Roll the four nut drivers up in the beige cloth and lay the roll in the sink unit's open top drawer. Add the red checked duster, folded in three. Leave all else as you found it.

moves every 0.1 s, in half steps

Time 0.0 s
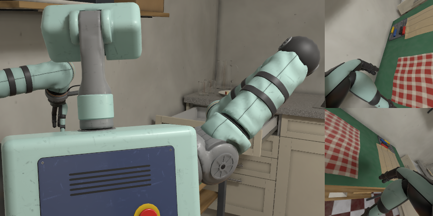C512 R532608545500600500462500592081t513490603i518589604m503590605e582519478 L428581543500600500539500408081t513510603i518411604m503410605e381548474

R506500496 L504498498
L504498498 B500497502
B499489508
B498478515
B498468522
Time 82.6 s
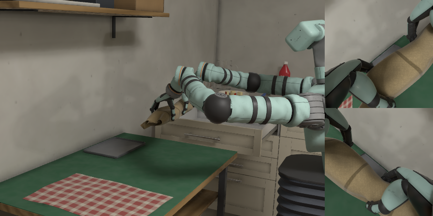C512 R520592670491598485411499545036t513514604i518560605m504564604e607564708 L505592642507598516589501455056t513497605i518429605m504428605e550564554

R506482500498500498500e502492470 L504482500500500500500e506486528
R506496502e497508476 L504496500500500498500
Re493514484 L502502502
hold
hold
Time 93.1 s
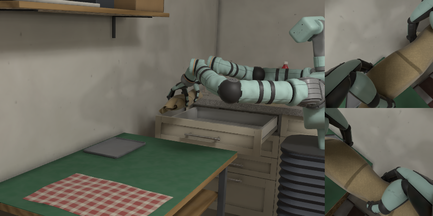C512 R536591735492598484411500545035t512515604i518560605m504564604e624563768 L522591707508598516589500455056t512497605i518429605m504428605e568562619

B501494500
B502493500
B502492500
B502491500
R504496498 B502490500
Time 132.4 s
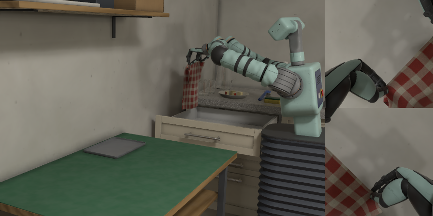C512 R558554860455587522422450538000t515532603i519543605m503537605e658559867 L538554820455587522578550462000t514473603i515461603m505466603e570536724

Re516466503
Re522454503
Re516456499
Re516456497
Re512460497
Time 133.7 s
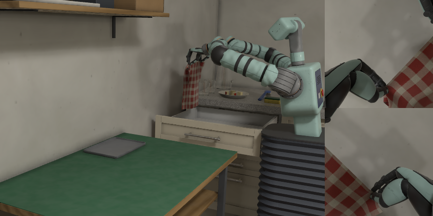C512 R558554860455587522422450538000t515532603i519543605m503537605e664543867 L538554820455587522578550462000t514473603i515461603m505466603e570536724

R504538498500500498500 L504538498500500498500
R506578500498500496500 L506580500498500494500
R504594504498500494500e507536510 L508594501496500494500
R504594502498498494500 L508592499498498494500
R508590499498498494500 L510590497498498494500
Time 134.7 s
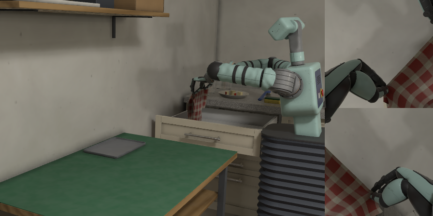C512 R565595859464592517417460540000t515532603i519543605m503537605e670557871 L546595819464592517583539460000t514473603i515461603m505466603e567555726

R550550473495500490500 L550550473495500490500
R552548473495500490500 L552550471495500490500
R552548473495500490500 L552550471495500490500
R552550473495500488500 L552550471495500488500e505522512
R550550471495498488500 L552548473495500488500
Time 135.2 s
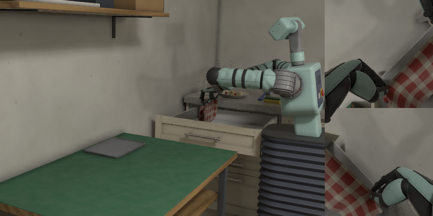C512 R581611852474596513414471541000t514532603i519543605m503537605e676560872 L561611811474596513586529459000t514473603i515461604m505466603e566561725

R550550473495500490500e518510503 L552548473495500490500
R547548475495500490500e516508503 L547548475495500490500
R535546480495500490500 L535546478496500492500
R506540494 L506540494496500494500
R475532510498500496500 L475534510
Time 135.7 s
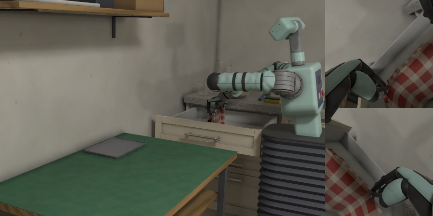C512 R589623848480597510412478542000t514532603i519544605m503537605e679564872 L569623808480598510588522458000t514473603i515461604m505466603e567568726

R451530521 L453530519
R441528524 L441528524
R443530524 L441530524
R449532521 L447534521502500500500
R455538519 L455538517e520524525
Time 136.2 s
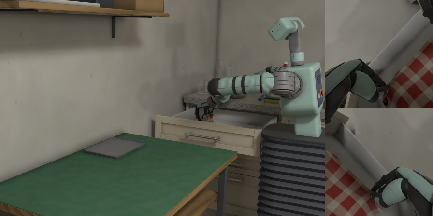C512 R574633855481598508412480542000t514532603i519544605m503537605e669572870 L555633815481598509588520458000t514473603i515461604m505466603e569574728

R461544518 L461542514e524524531
R465546516 L463544514
R465548514 L465548512
R465548512e461532480 L465548512
R469544512 L469544510
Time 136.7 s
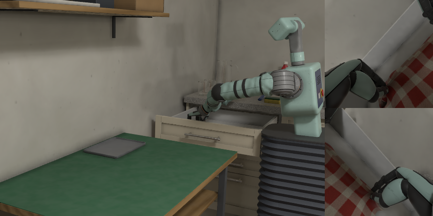C512 R562648860481598508412480542000t514532603i519544605m503537605e659580866 L544648820482598509589520458000t514473603i515461604m505466603e574582733

R482524507 L482524503
R496504500
L502496494
hold
R502498496
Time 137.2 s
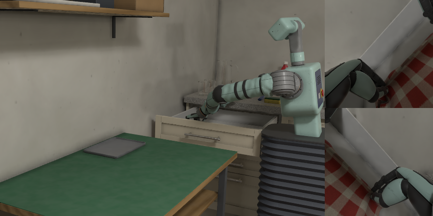C512 R561650861481598509412479542000t514532603i519544605m503537605e657582865 L542650821481598509588521458000t514473603i515461604m505466603e576584735

hold
L502498496
L502496496
hold
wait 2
Rt500513495i498491496m501496497 Lt500487496i501507497m499501499
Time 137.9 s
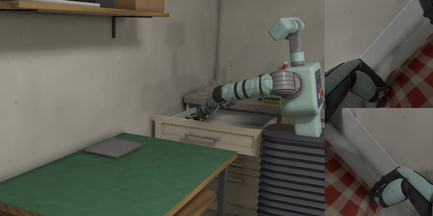C512 R561650861481598509412479542000t514532603i519543605m503537605e657583865 L542650821481598509588521458000t514473603i515461604m505466603e576584735

Rt499504498i499500499m500506499 Lt500495499i502498500m499492502
Rt499493501i499510501m500515501 Lt499503501i503486502m500479505
Rt498489501i499513500m499517501 Lt499507501i502483501m499479503
Rt498487502i499513501m500513500 Lt499509502i502483501m500486501
Rt499493501i500507500m500508500 Lt499506501i501491500m500492499
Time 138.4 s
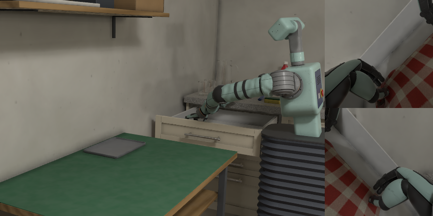C512 R561650861481598509412479542018t513524604i517555605m503554606e657583865 L541650821481598509588521458019t513477604i518445605m503446606e576584735

Lt500502500i500497500
Rm500502500
hold
hold
R502484498t500495500i500504500m500505500 L504482494t500506500i500495500m500495499
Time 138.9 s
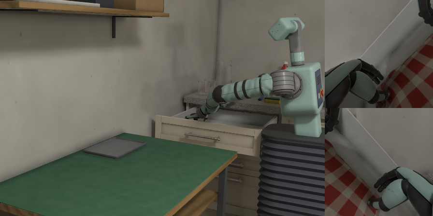C512 R561650861481598509412479542025t512521605i518558605m504558605e657583865 L542650821481598509588521458024t513479604i518442605m503442606e576584735

R504458498t500490500i500510500m500510500 L504458494t500511500i500489500m500489499
R510438493t500485500i500515500m500515500 L507440490t500516500i500485500m500485500
R519434489500500498500t500486500i500514500m500514500 L515432483498500498500t500514500i500487500m500486500e488462497
R531432482498500496500t500499500i500499500m500500499 L528432474498500496500t500502500i500499500m500499500e485458491
R546430471498500494500t500498500i500501500m500501500 L542432465498500494500t500502500i500498500m500498500e483460483
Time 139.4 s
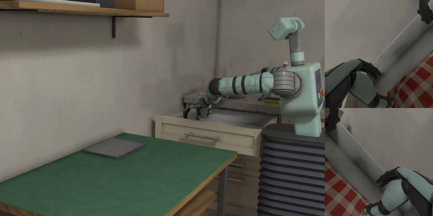C512 R566633859482598508412480542051t512508605i518570605m504571605e662573868 L546633817483598509588520458053t513493604i518428605m503428605e570575730

R556430462498500492500t500494500i500505500m500505500 L553430457496500494500t500506500i500494500m500494500
R562430460498500492500t500487500i500513500m500513501 L559428452496500492500t500513500i500487500m500486500
R564428460496500492500t500487499i500513500m500513500 L559428452496498492500t500512500i500491500
R564428460495500490500 L559428452496498492500t500508500i500494500
R564430460495500490500 L561428452496500492500i500497500e495446490
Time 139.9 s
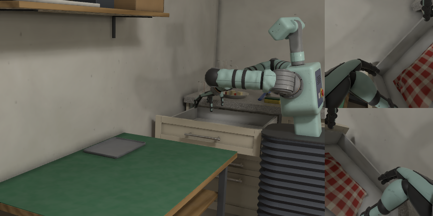C512 R583614849488599505410487543078t512494604i518585605m504584605e673559871 L562614805488599506589513457079t513507604i518416605m503415605e564562721

R561428458496500492500e538448502 L561430452496500492500
R548444467498500492500m500501500 L546446463496500492500
R523472483 L523472481
R506492494
hold
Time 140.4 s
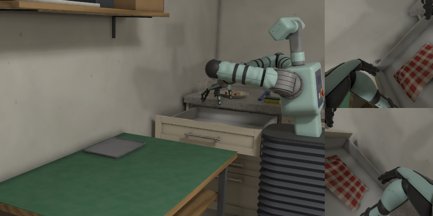C512 R591605844492600504410491543080t512493604i518585606m503586605e679551871 L569605799492600504590509457080t513507604i518414605m503415605e564552718

hold
hold
hold
R502496494 L506496496
hold
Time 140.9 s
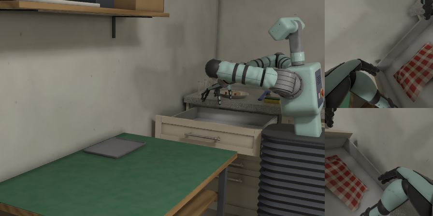C512 R591605844492600504410491543080t512493604i518585606m503586605e679551871 L570605799492600504590509457080t513507604i518414605m503415605e564552718

L502498496
hold
R502496496
hold
hold
hold
